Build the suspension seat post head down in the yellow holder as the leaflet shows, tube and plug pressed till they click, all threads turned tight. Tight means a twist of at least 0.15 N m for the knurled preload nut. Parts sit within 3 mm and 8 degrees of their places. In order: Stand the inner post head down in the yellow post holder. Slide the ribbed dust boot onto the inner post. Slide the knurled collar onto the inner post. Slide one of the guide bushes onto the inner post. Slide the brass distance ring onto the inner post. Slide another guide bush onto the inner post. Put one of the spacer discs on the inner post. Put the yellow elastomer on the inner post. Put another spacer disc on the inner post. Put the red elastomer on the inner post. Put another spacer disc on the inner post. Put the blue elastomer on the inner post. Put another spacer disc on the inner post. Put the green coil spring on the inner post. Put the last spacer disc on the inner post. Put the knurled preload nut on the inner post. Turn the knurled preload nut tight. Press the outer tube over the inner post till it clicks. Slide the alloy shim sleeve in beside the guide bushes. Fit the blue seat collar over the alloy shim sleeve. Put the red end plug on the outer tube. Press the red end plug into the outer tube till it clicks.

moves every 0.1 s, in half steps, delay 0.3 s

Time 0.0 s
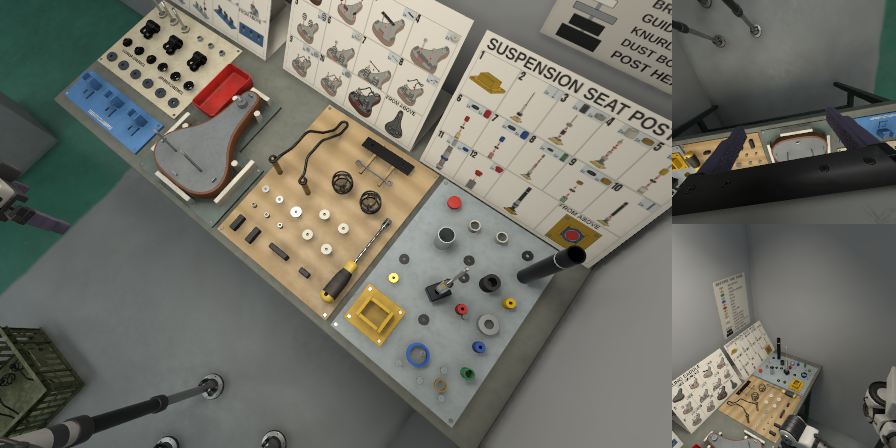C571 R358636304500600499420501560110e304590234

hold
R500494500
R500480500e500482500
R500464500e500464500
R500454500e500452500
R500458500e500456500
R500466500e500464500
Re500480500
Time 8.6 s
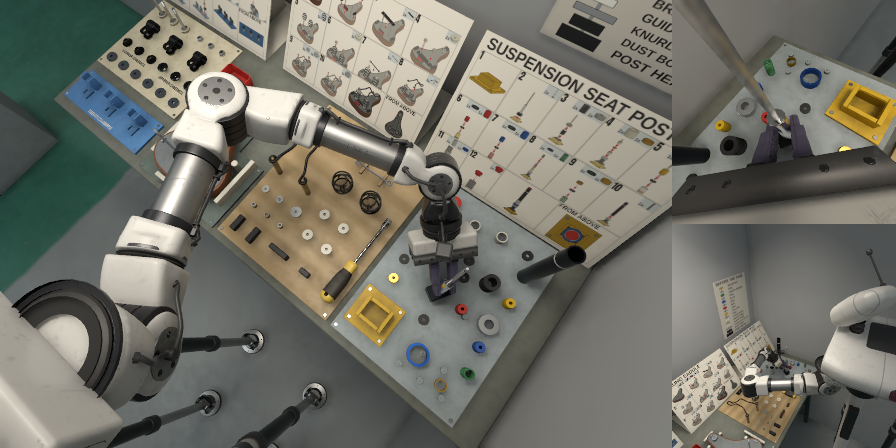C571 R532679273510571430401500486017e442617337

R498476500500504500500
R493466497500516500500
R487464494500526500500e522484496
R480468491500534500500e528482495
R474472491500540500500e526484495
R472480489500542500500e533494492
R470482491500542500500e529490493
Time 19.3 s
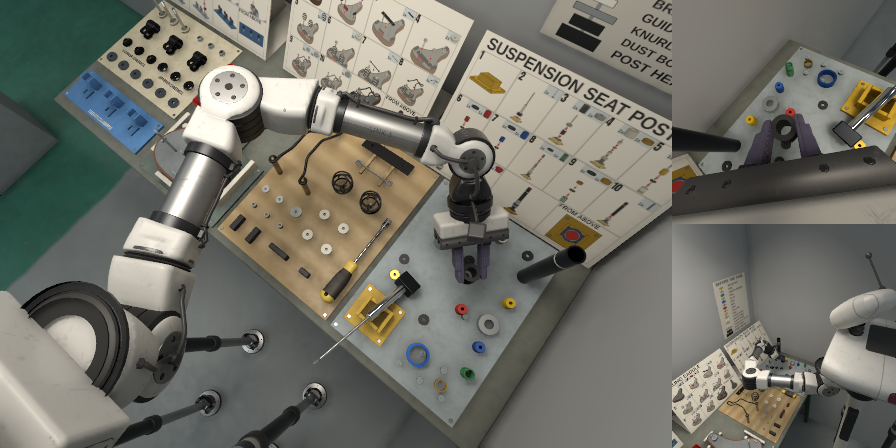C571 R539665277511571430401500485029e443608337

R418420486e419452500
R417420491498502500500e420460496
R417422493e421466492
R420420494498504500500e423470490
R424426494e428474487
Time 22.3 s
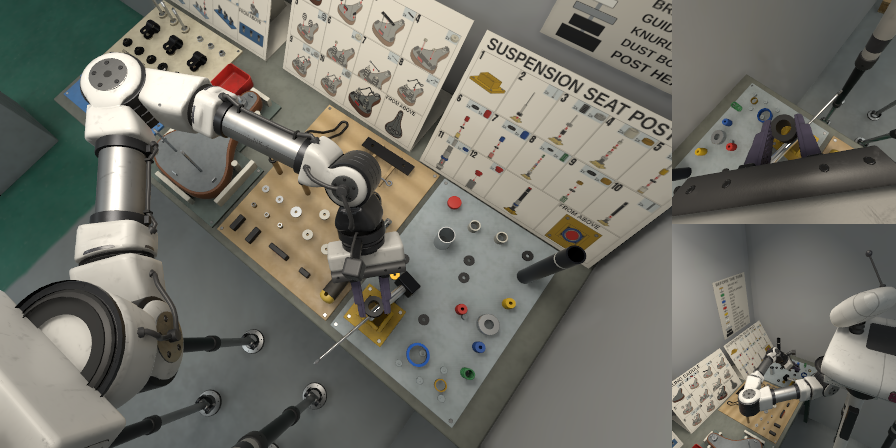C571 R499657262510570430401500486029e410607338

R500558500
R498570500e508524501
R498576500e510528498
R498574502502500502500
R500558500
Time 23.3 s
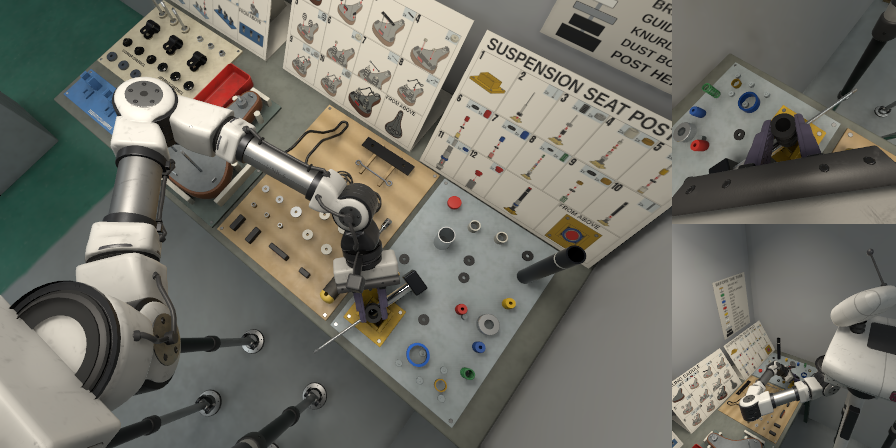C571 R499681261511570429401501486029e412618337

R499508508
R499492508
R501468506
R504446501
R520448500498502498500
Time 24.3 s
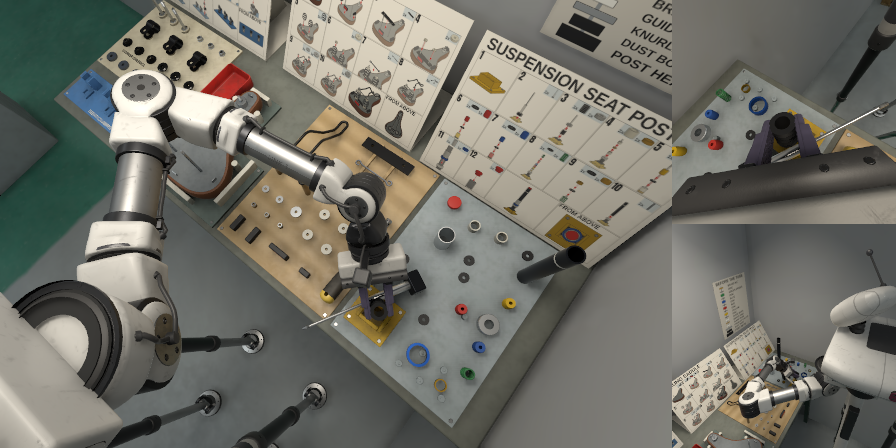C571 R504671262508570429401500488029e420615339

R610518523479512498500e604556477
R606530525477512498500
R604538526482514499500
R602546524486516501500
R589554520492514499500
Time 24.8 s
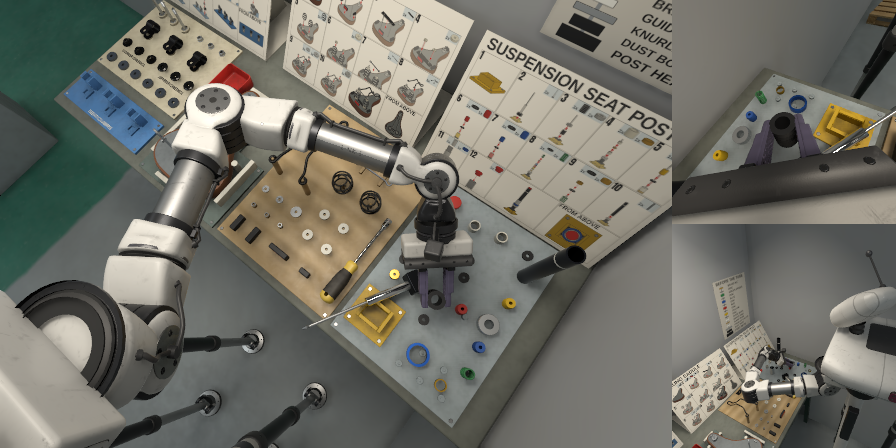C571 R532671267501558419400500499029e447627334

R572560515494510501500
R543554511498506500500e563516456
R519542505
R505522503
hold
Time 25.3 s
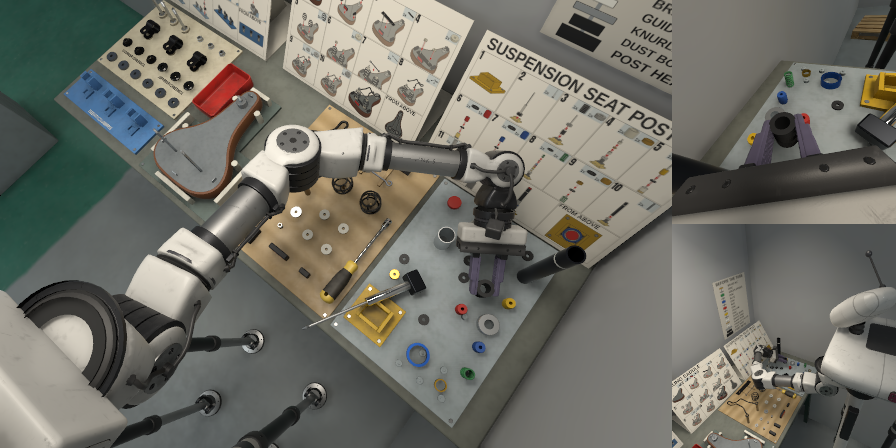C571 R554684273490548413401500511029e473636320

R500502500
hold
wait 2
R500506500
R500514500
R500518500
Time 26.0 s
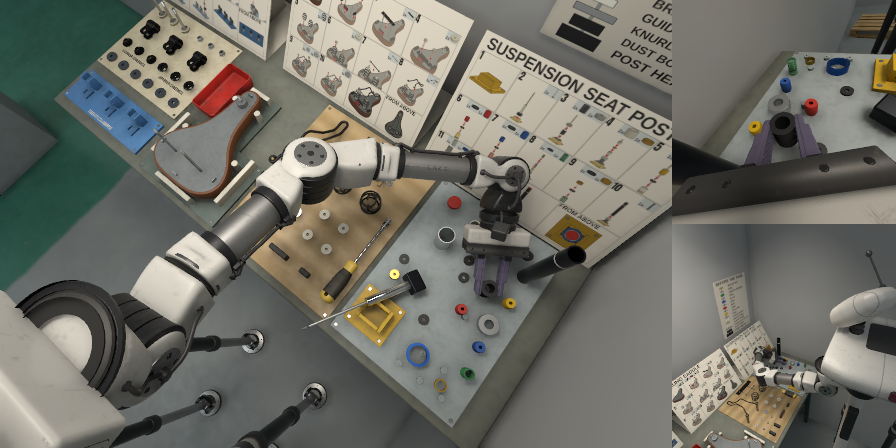C571 R555688273490549413401500511029e474637319

R500516500500500500513
R500510500
hold
hold
hold
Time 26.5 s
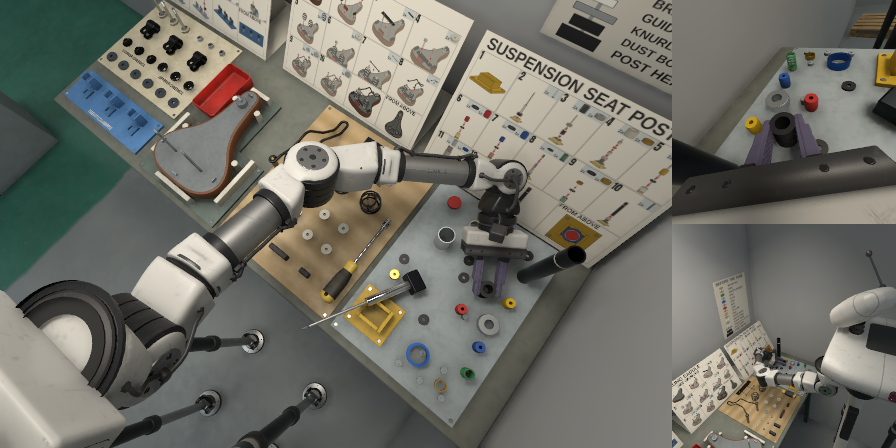C571 R555691273490549413401500511029e474639318

hold
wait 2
R502490510504504499500
R502480520508508499500
R499460539516512497500
R494446554524516496500
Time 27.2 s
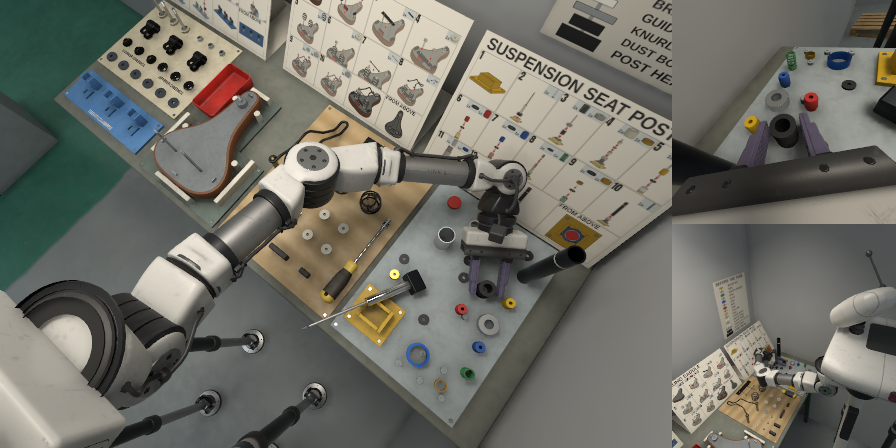C571 R555691273489550414401500512042e474638318

R485434562530520495500e502424520
R477434555531524492500e496420521
R469438542531526490500e486418525
R463444531531526490500e474426525
R455450518531524490500
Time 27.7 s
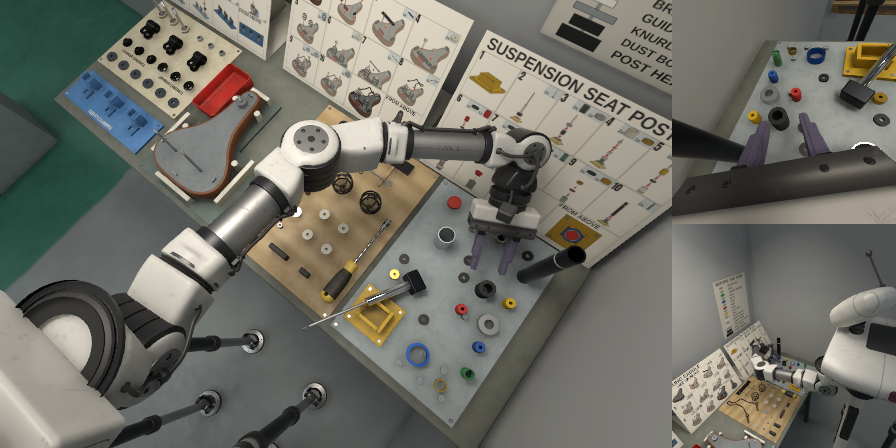C571 R552677286480567428404500527042e476623322

R453452509530524486490
R449462499530526484500
R448468493528526485500
R445478486526526485500
R443484480525528483500e456448514
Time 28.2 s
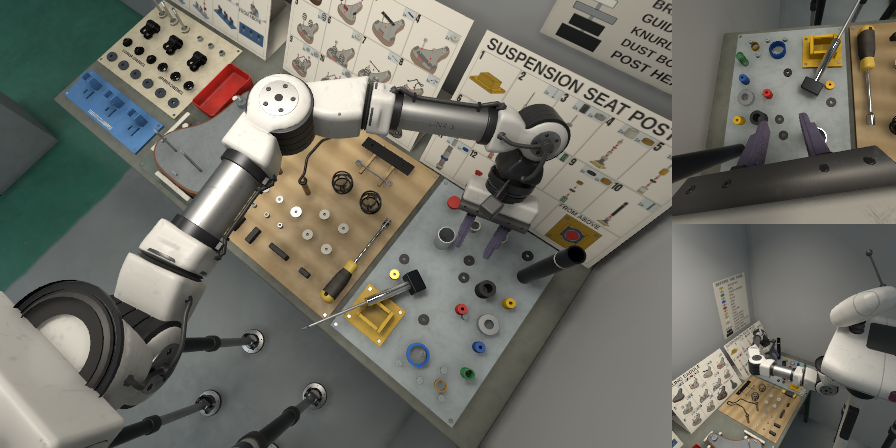C571 R541665290476585454412501548042e466606328

R442490474525528481500
R442496472523528482500
R444504470521526480500
R446514469521526480500
R448522469520528478500e465476506
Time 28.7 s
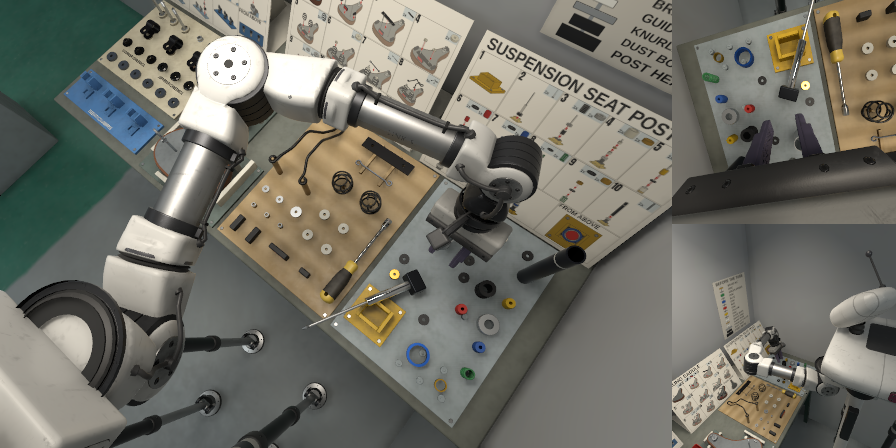C571 R527661285482596480426500567032e455594332

R452530470518528476500e470480503
R455540474516528477500
R459548477516528477500
R466552482514526477500
R473552487513524479500
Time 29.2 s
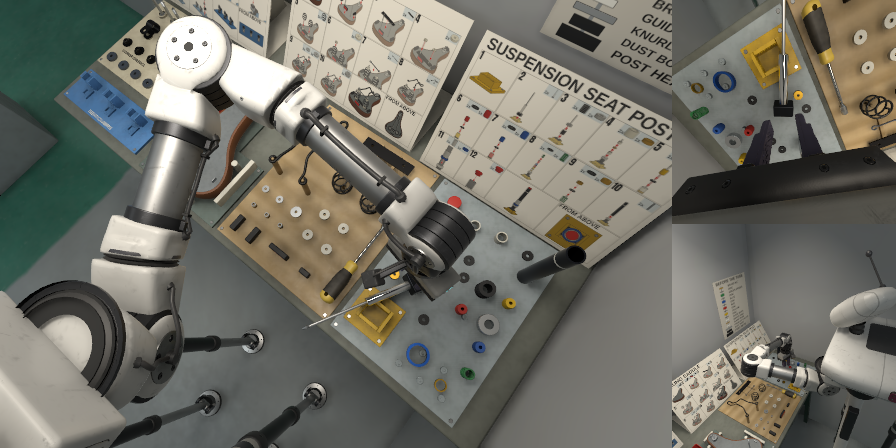C571 R514668277500600500444500583032e446589334

R484542493507518484500
R491530496504512489500
R498516500
hold
R500500500500500500500
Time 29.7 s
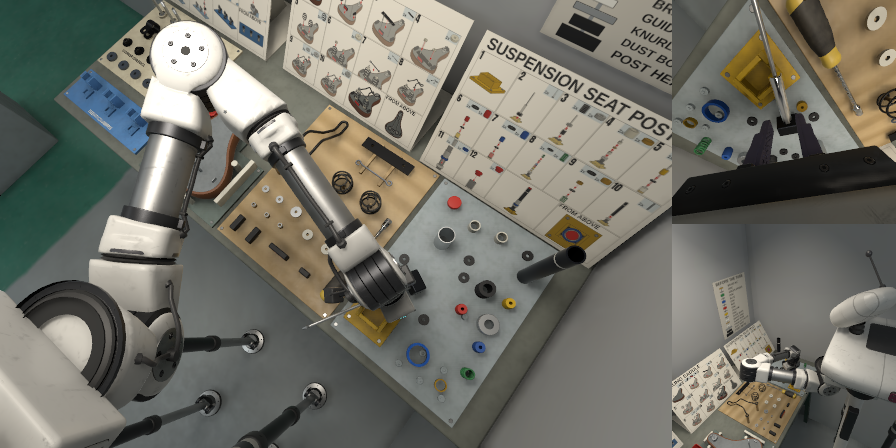C571 R508679274516598507461500592032e443593336

hold
R500502500
R500510500
R500524500e506508501
R498542500e509520503
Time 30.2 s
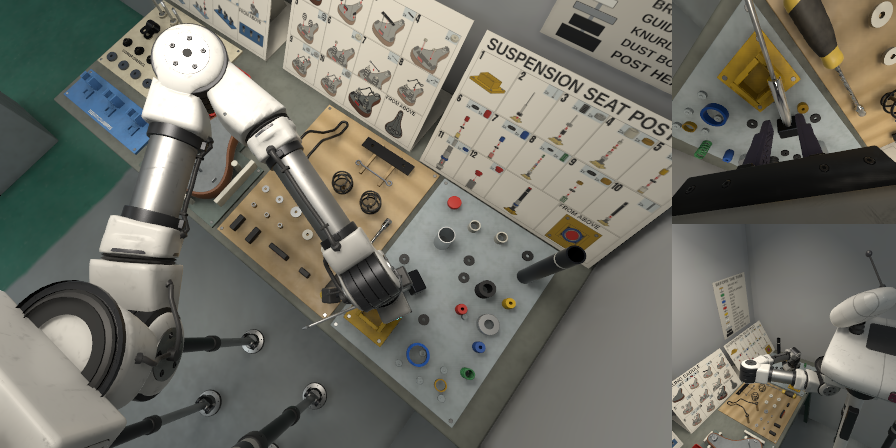C571 R508680274517598507461500592032e443594336

R498554500500498500500e513532502
R498548500
R500534500
R500516500
R500506500
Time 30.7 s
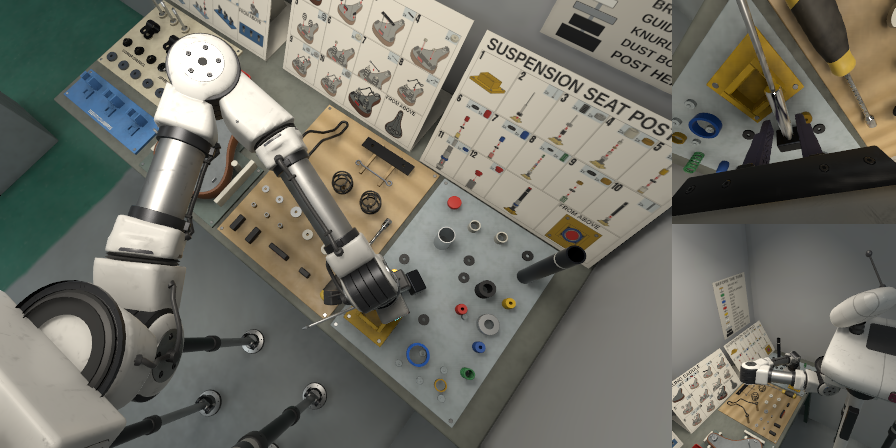C571 R507690274517598507461500592032e445600336

hold
R500500500500500500468
hold
hold
hold
hold
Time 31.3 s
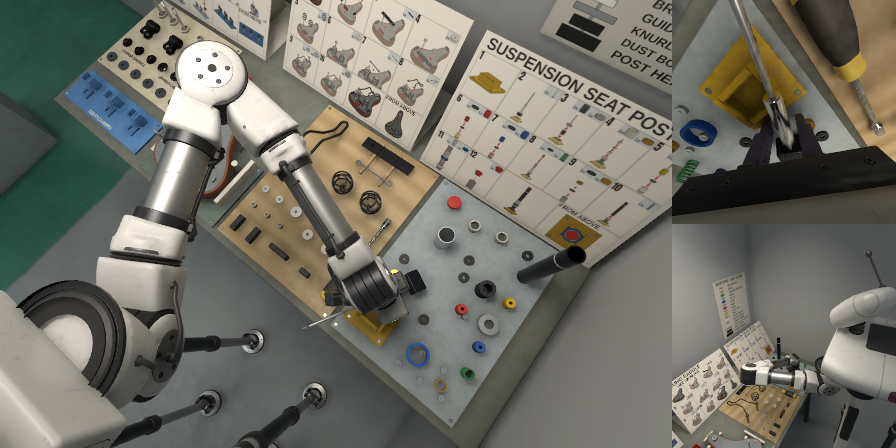C571 R507692274517598508460500592029e445601336

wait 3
R500486500
R500470500498500502500
R500456500497496507500
R500448500493494516500e499464496
R500454498490492522500e511468492
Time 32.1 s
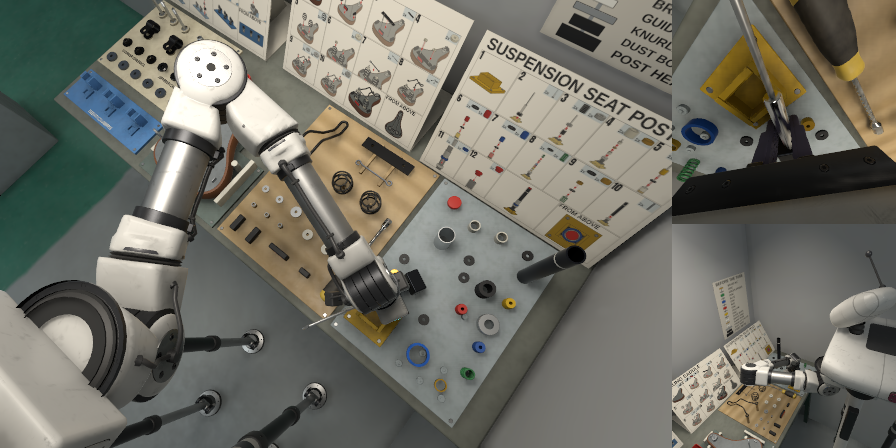C571 R507689274517598507461500592017e445600336

R502466498487488529500
R500480498485486531500
R502486498483488530500
R500488498483488530500
R500488498483488530500
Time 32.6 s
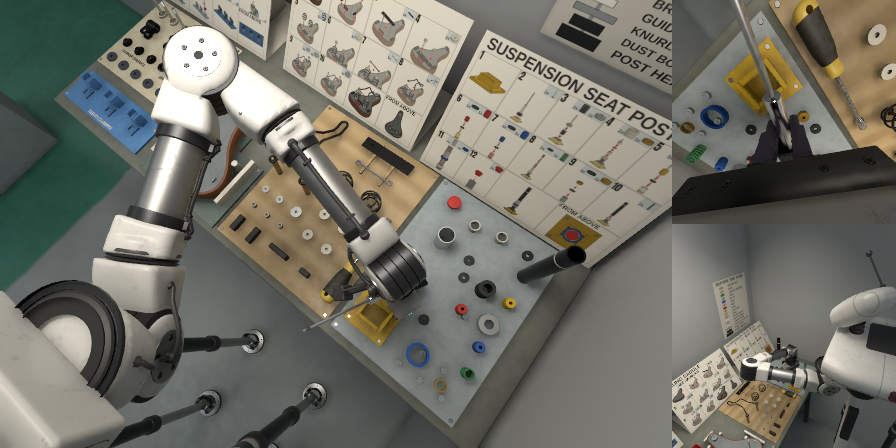C571 R507680274496600498453500588017e447595335

R502488498481488530500
R502488498481488528500e516516497
R500488500481488528500
R500488500481488528500
R502488498479486528500
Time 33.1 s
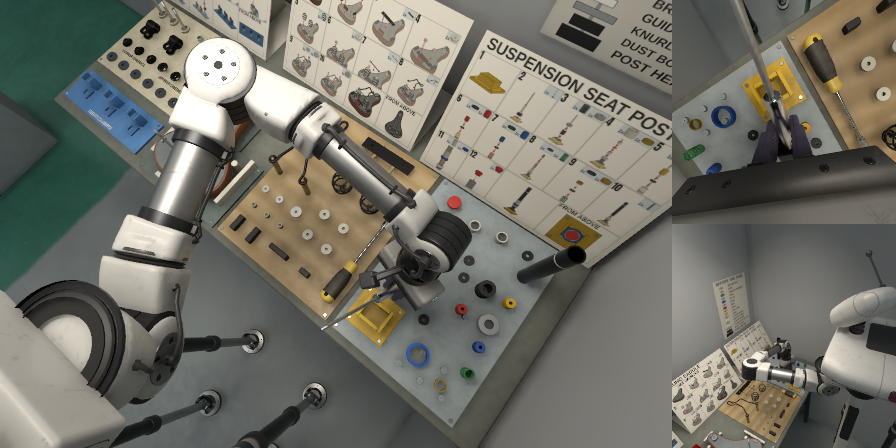C571 R508677274472594481444500583017e452600334

R502488500478486526500
R500490500478488526500
R500490500478488526500
R500490498478488524500e511528496
R502490500476488525500e508528497
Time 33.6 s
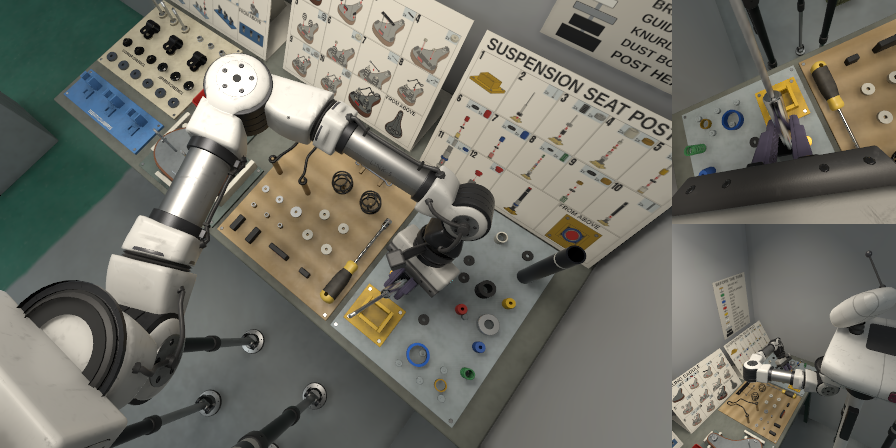C571 R508674273454579460435500576017e455607334

R502490500476488525500e506528497
R500490500476488525500
R500488502476488523500
R500490502477488520500
R500494500482492515500
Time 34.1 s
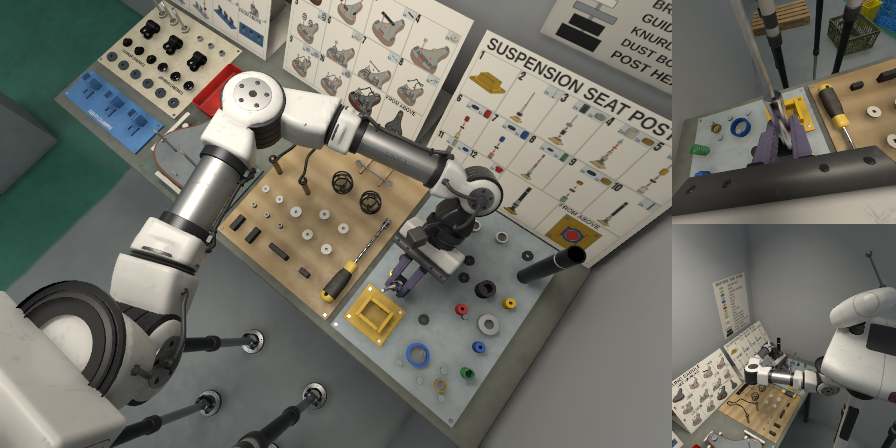C571 R508671273444557440427500568017e457615333

R500496500490496510500
R500498500495498505500
hold
hold
hold
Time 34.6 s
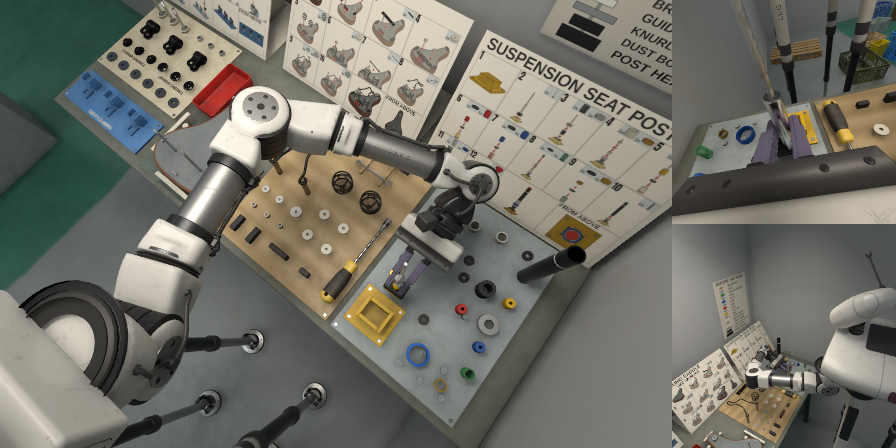C571 R508669274442542430423500563017e457621332

R492500491e494490501
R485500482
R472500470
R465502464
R462500458502500498500
R464502460
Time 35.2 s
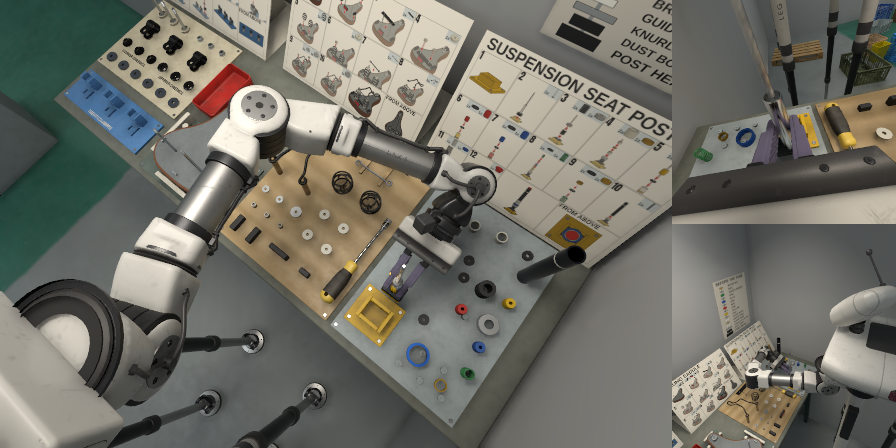C571 R506670271442542430423500563017e455620333

R472506468
R482510481e494504501
R492512491e500500500
R497512496
R500514500
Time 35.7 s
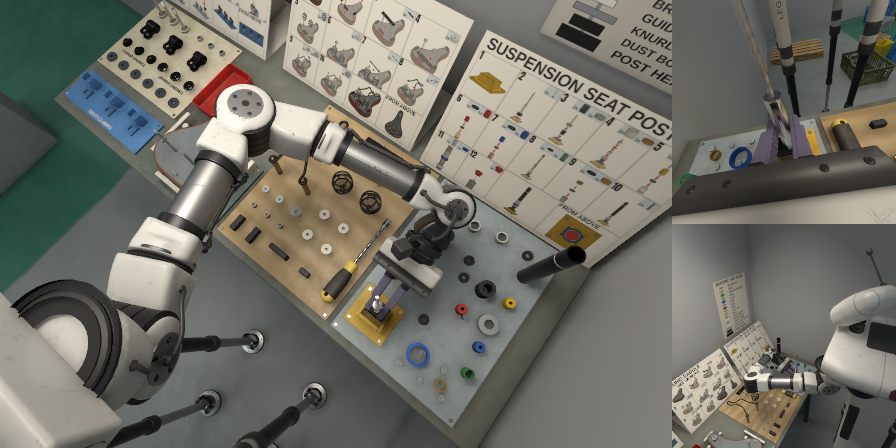C571 R498671262443543430423500563017e450621334

R500516502
R500520500
R500520500
R500520500
R500516500
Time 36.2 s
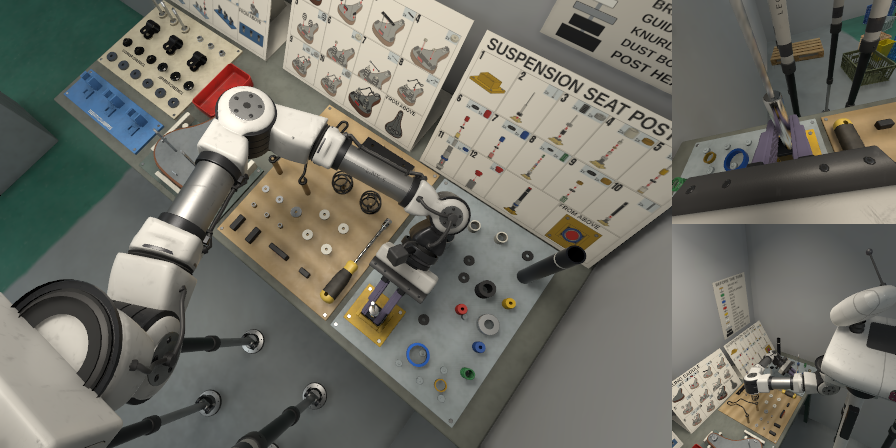C571 R497675261443543430423500563017e450623334

R500510500
hold
hold
R498506498502500500519
hold
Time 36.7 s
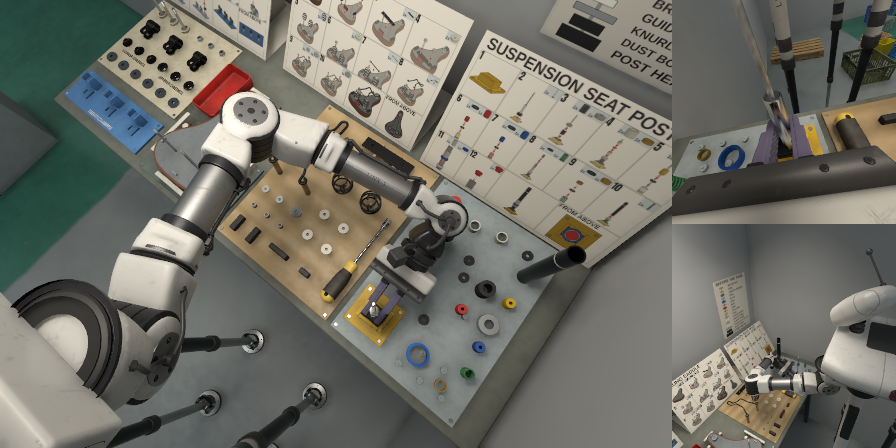C571 R497678261443542430423500563017e451625333

hold
hold
hold
hold
hold
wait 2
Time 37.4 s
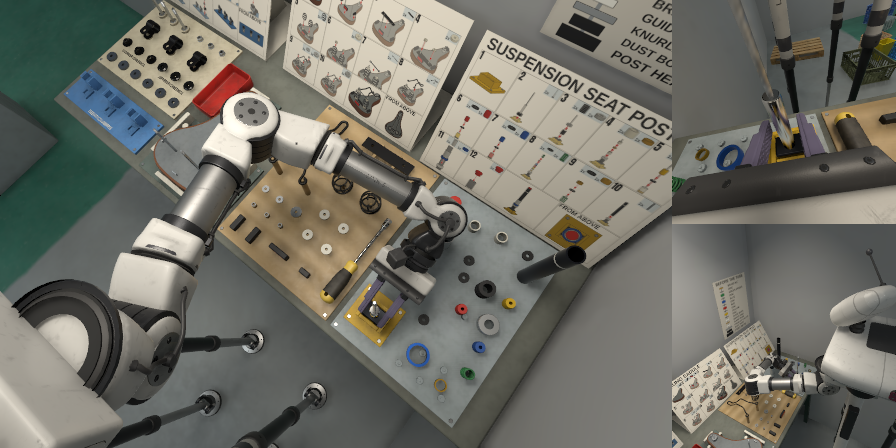C571 R497679261443543430423500563036e451625333

hold
R508500511500500500510
R518500521500496498500
R533498539502488498500
R544496551506480497500e493484505
R555490557507472495500e489476508
